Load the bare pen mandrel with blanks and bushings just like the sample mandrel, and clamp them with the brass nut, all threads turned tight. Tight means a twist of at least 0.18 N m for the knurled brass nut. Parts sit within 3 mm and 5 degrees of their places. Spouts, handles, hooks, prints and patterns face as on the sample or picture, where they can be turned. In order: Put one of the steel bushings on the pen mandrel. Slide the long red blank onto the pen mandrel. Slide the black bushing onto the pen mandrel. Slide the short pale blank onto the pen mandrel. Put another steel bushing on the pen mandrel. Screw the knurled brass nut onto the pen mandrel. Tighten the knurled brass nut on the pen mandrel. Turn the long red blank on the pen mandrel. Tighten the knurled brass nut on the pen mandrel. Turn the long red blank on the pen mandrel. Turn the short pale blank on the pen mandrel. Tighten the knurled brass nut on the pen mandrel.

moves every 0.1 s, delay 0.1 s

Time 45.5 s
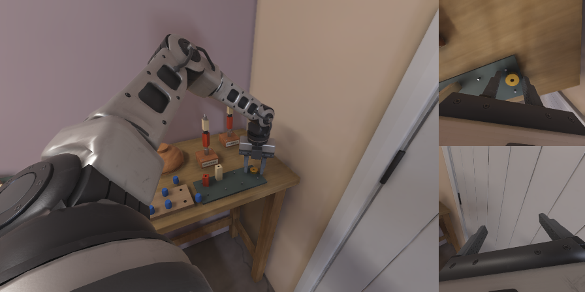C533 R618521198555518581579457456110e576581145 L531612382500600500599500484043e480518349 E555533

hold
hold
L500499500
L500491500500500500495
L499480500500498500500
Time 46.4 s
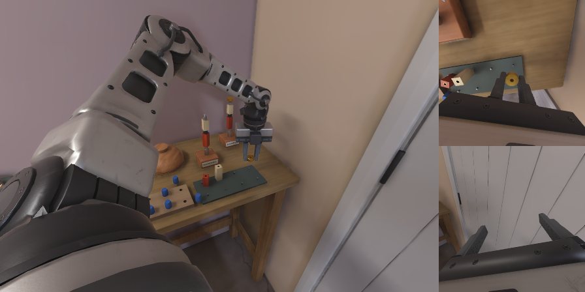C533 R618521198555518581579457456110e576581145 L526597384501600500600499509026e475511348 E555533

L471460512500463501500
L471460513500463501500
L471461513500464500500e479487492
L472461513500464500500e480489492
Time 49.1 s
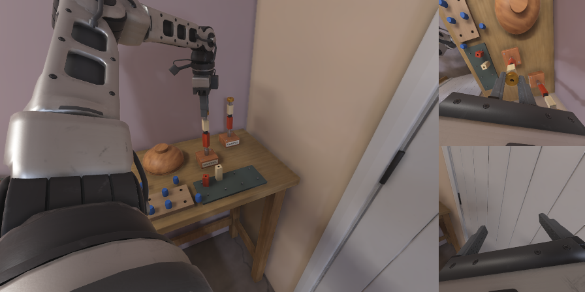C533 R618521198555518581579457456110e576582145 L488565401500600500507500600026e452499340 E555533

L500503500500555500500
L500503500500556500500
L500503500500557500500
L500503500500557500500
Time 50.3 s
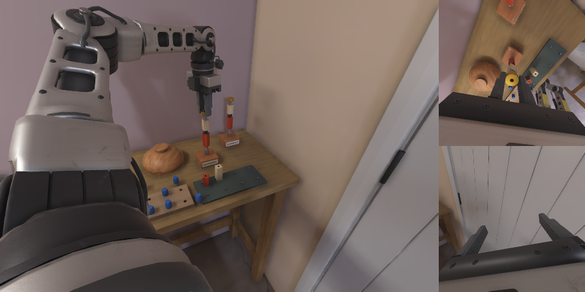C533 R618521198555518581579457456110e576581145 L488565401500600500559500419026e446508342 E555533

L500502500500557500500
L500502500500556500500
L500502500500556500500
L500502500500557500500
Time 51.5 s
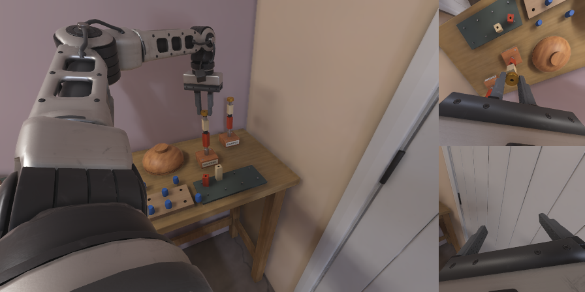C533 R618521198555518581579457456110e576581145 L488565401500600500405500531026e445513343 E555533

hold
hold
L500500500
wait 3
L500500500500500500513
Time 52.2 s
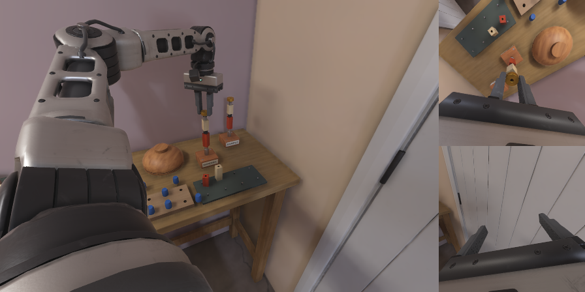C533 R618521198555518581579457456110e576581145 L488565401500600500409500540026e445513343 E555533

hold
hold
hold
L500500500500498500500
L500501500500480500500
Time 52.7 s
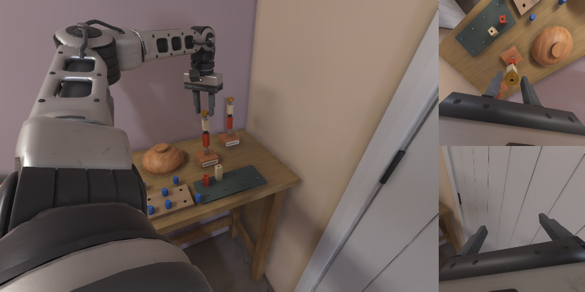C533 R618521198555518581579457456110e576581145 L488565401500600500409500540039e445513343 E555533

L500502500500457500500
L500501500500445500500
L499500499500441500500
L499500500500440500500
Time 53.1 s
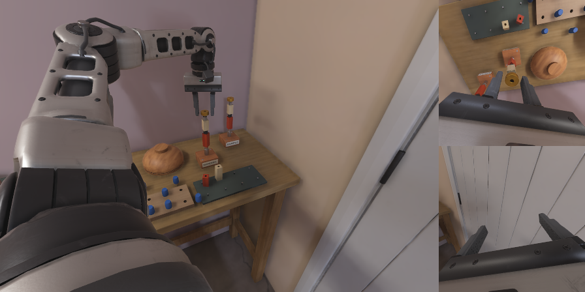C533 R618521198555518581579457456110e576581145 L488566401500600500401500488039e445512343 E555533

L500500500500441500500e501498500
L500499500500441500500
L500500500500441500500
L500500500500441500500
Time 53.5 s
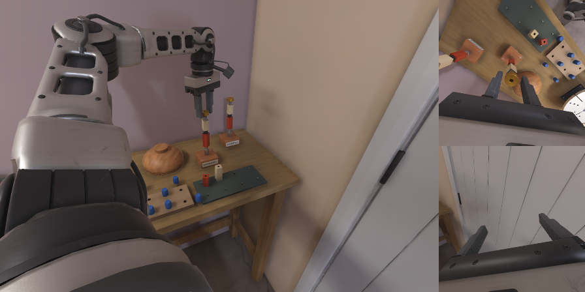C533 R618521198555518581579457456110e576581145 L488566400500600500448500415039e445511343 E555533

L500500500500441500500
L500499500500441500500
L500499500500441500500
L500500500500441500500e502496499
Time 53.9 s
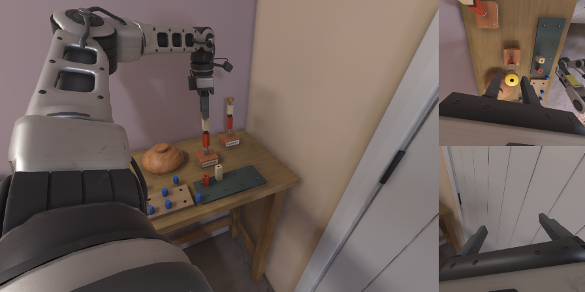C533 R618521198555518581579457456110e576581145 L488566400500600500533500406039e446508342 E555533

L501500500500441501500
L500500500500441501500
L500500500500441500500
L500500500501441500500
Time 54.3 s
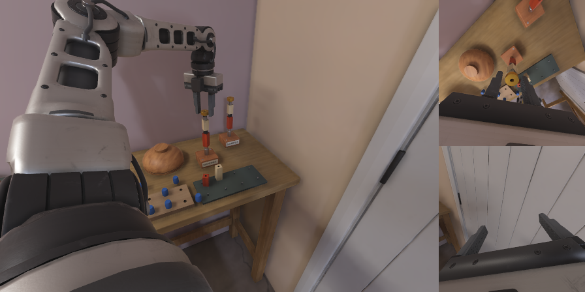C533 R618521198555518581579457456110e576581145 L488565400500600500594500467039e448505341 E555533

L500500500500441500500
L500499500500441500500
L500500500500441500500e505493498
L500500500500441500500
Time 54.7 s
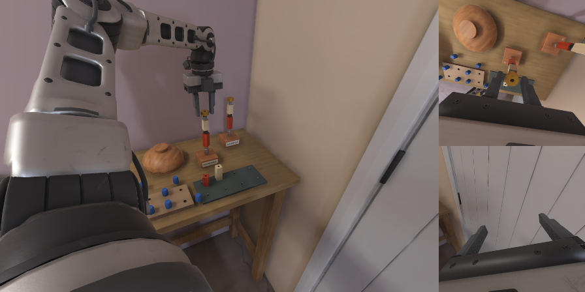C533 R618521198555518581579457456110e576581145 L488565400500600500585500553039e450501340 E555533

L500500500500441500500
L500499500500441500500
L500499500500441500500
L500500500500441500500
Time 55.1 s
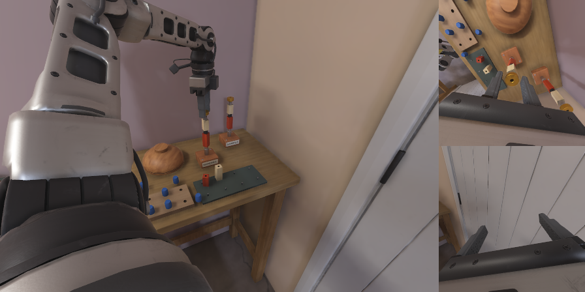C533 R618521198555518581579457456110e576581145 L488565400500600500512500599039e453497339 E555533

L500500500500442500500
L500500500500461500500
L500500500500485500500
L500500500500497500500
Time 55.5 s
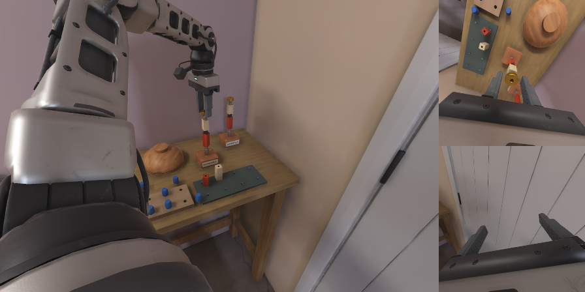C533 R618521198555518581579457456110e576581145 L488565400500600500439500580039e458492337 E555533

hold
L500500500500500500481
hold
hold
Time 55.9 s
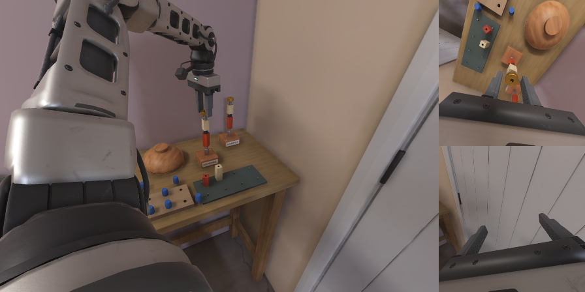C533 R618521198555518581579457456110e576581145 L488565400500600500437500578039e458492337 E555533

hold
L500500500500502500500
L500500500500520500492
L500500500500543500500
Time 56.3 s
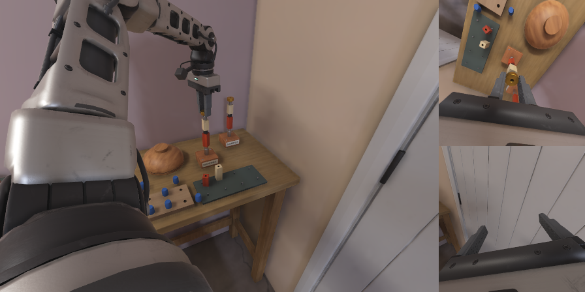C533 R618521198555518581579457456110e576581145 L488565400500600500441500581026e458492337 E555533

L500500500500555500500e486512505
L500500500500558500500
L500500500500558500500
L500500499500558500500
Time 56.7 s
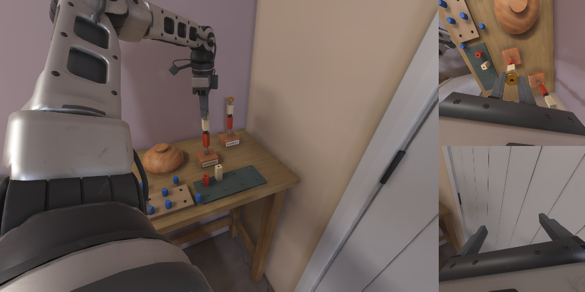C533 R618521198555518581579457456110e576581145 L488565400500600500519500598026e453497339 E555533

L500500499500558500500
L500500499500558500500
L500500499500558500500
L500500499500558500500
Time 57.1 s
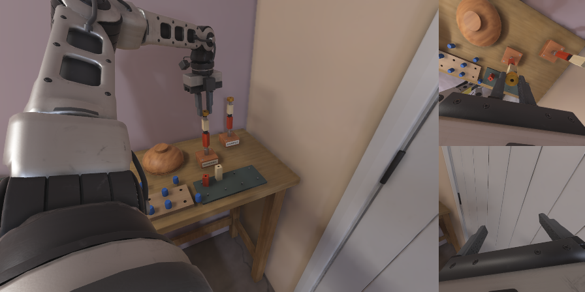C533 R618521198555518581579457456110e576581145 L488565400500600500587500549026e450501340 E555533

L500500499500558500500
L500500499500558500500
L499500499500558500500
L499500499500558500500
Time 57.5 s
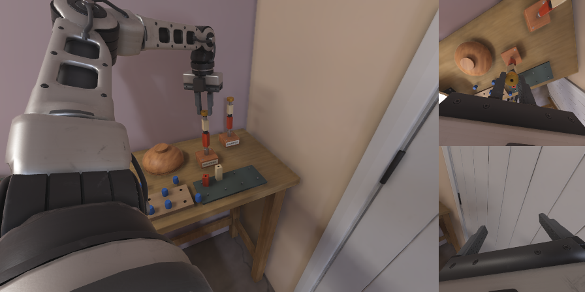C533 R618521198555518581579457456110e576581145 L488565400500600500593500464026e448505341 E555533

L499500499500558500500
L499500499500558500500
L499500499500558500500
L499500499500558500500
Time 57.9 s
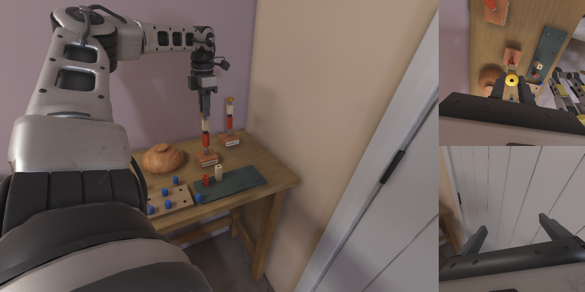C533 R618521198555518581579457456110e576581145 L488565400500600500532500405026e446507342 E555533

L499501499500558500500
L499501499500558500500e497508502
L499501500500558500500
L499501500500558500500
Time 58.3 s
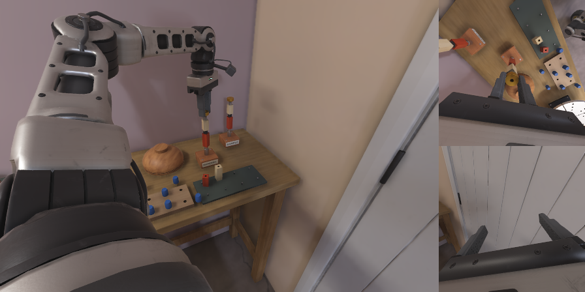C533 R618521198555518581579457456110e576581145 L488565400500600500448500415026e445510342 E555533

L499501500500558500500
L499501500500558500500
L499501500500558500500
L499501500500556500500
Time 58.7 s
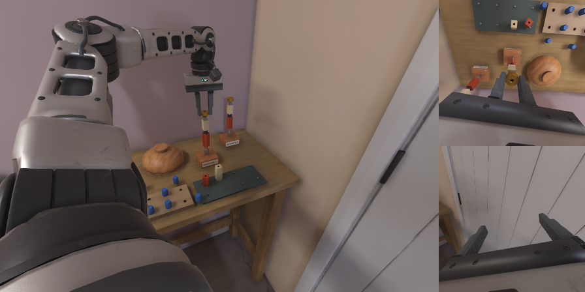C533 R618521198555518581579457456110e576581145 L488565400500600500401500486026e445512343 E555533

L499501500500538500500
L499501500500515500500
L499501500500503500500
hold
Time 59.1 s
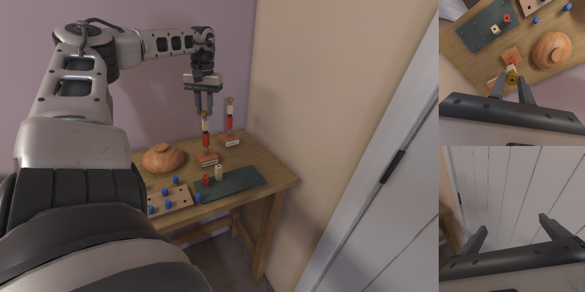C533 R618521198555518581579457456110e576581145 L488565400500600500405500531026e445512343 E555533

L500501500500500500513
hold
hold
L500500500
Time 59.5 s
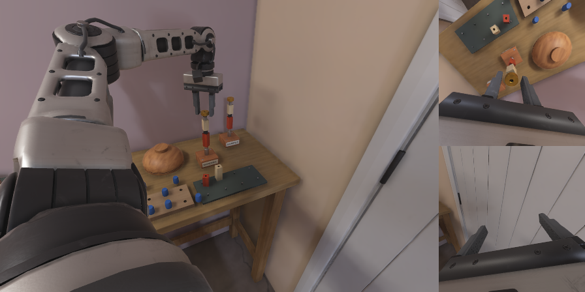C533 R618521198555518581579457456110e576581145 L488566400500600500405500531039e445512343 E555533

L500499500500498500500
L500499500500480500500e500502501
L500500500500457500500
L500501500500445500500
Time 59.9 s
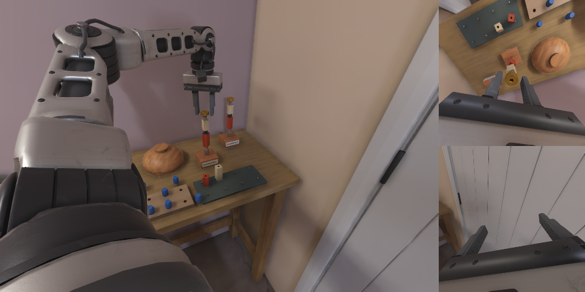C533 R618521198555518581579457456110e576581145 L488565400500600500401500510039e445513343 E555533

L501499500500442500500
L500499500500442500500
L500500500500442500500
L500500500501442500500
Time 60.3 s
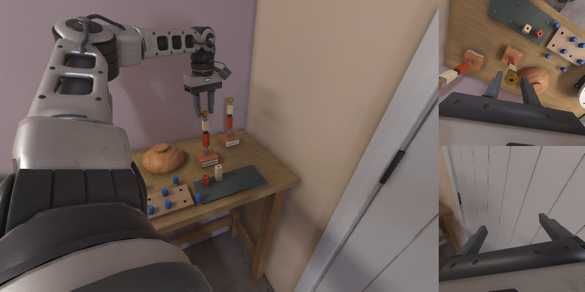C533 R618521198555518581579457456110e576581145 L488566400500600500428500431039e445511343 E555533

L500500500501442500500e500497499
L500500500500442500500
L500500500500442500500
L500500500500442500500
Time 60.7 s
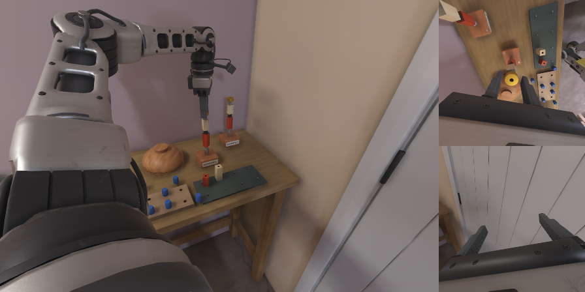C533 R618521198555518581579457456110e576581145 L488566400500600500507500400039e446509342 E555533

L500500500500442500500e501497499
L500500500500442500500
L500500500500442500500
L500499500501441500500
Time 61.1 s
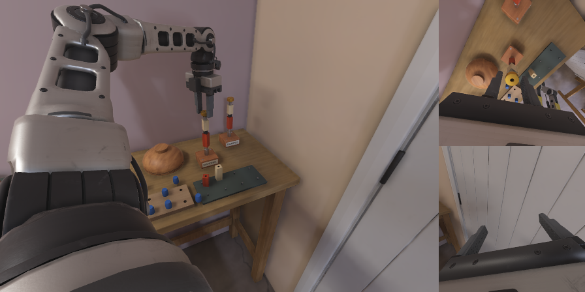C533 R618521198555518581579457456110e576581145 L488566400500600500581500442039e447507342 E555533

L500500500500441500500
L500500500500442500500
L500500500500442500500
L500500500500442500500
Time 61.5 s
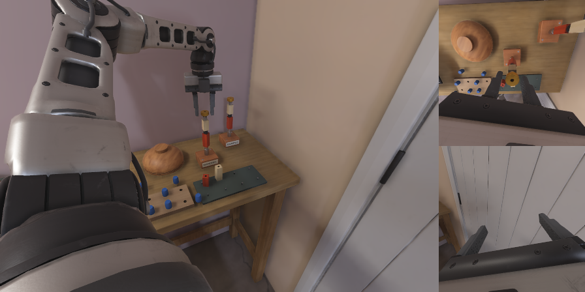C533 R618521198555518581579457456110e576581145 L488566400500600500597500526039e448503341 E555533

L500500500500442500500
L500500500500442500500
L500500500500442500500e506492498
L500500500500442500500
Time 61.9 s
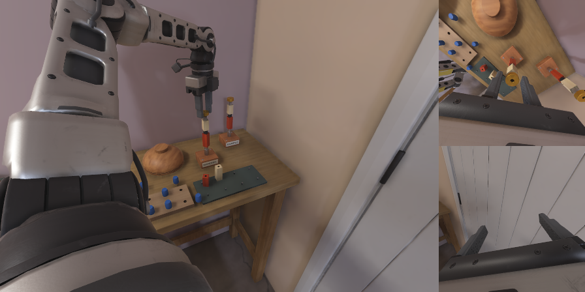C533 R618521198555518581579457456110e576581145 L488566400500600500541500591039e451499339 E555533

L500500500500442500500
L500500500500442500500
L500500500500444500500
L500500500500462500500
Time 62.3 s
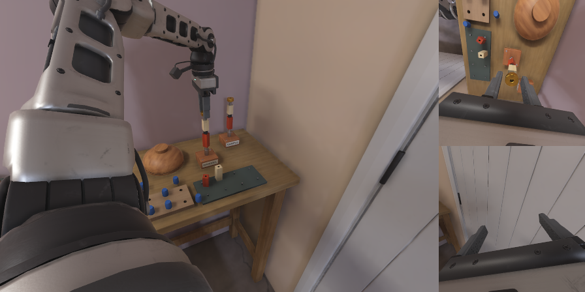C533 R618521198555518581579457456110e576582145 L488566400500600500457500590039e455495338 E555533

L500500500500485500500
hold
hold
L500500500500500500481
hold
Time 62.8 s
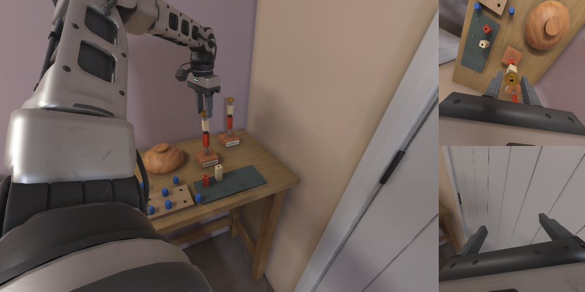C533 R618521198555518581579457456110e576582145 L488566400500600500437500577039e457493337 E555533

hold
L500500500
L500500500500510500500
L500500500500532500492
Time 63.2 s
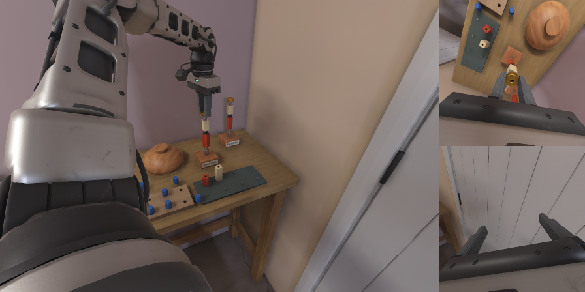C533 R618521198555518581579457456110e576582145 L488566400500600500438500578026e457493337 E555533

L500500500500550500500
L500500500500557500500
L500500500500558500500
L500500500500558500500
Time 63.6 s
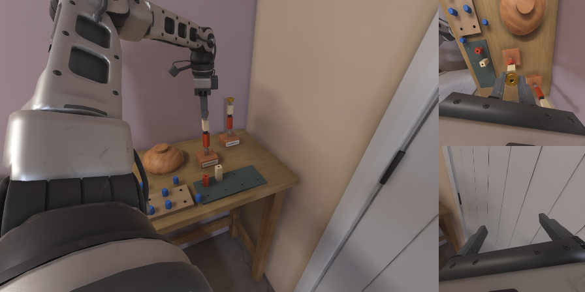C533 R618521198555518581579457456110e576582145 L488566400500600500507500600026e454496339 E555533

L500500499500558500500
L500500499500558501500e491512503
L500500499500559501500
L500500499500559500500
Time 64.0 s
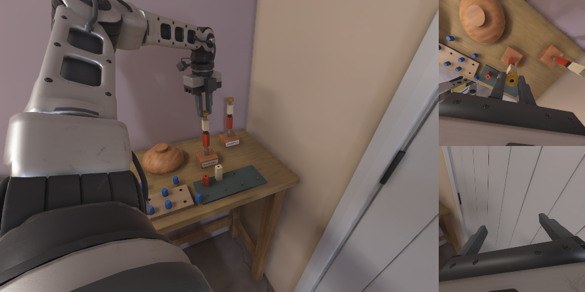C533 R618521198555518581579457456110e576581145 L488566400500600500581500558026e450501340 E555533

L500500499500558500500
L500500499500558500500
L499500499500558500500
L499500499500558500500
